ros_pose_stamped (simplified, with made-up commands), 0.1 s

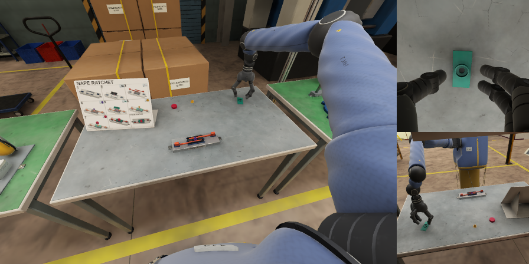R 969 -531 53, -1 -1 -100, -37 -93 1, 56, tips 0 -40 177, 15 39 178, -15 38 178. Base. Camera 138 -25 621, 68 -15 -72, -22 -98 0
pose: {position: {x: 0.9690, y: -0.5312, z: 0.0535}, orientation: {x: 0.982, y: -0.189, z: -0.006, w: 0.004}}
gripper: {position: 0.0559}
thumb: {thumb_x: 0.0000, thumb_y: -0.0400, thumb_z: 0.1766}
index: {index_x: 0.0152, index_y: 0.0387, index_z: 0.1780}
middle: {middle_x: -0.0152, middle_y: 0.0382, middle_z: 0.1781}
base: {forward: 0.0000, left: 0.0000, turn_left: 0.000}

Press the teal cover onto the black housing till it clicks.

pose: {position: {x: 0.9695, y: -0.5301, z: 0.0514}, orientation: {x: 0.982, y: -0.188, z: -0.003, w: 0.005}}
gripper: {position: 0.0562}
thumb: {thumb_x: 0.0000, thumb_y: -0.0403, thumb_z: 0.1765}
index: {index_x: 0.0152, index_y: 0.0379, index_z: 0.1780}
middle: {middle_x: -0.0152, middle_y: 0.0380, middle_z: 0.1778}
base: {forward: 0.0001, left: 0.0000, turn_left: 0.000}
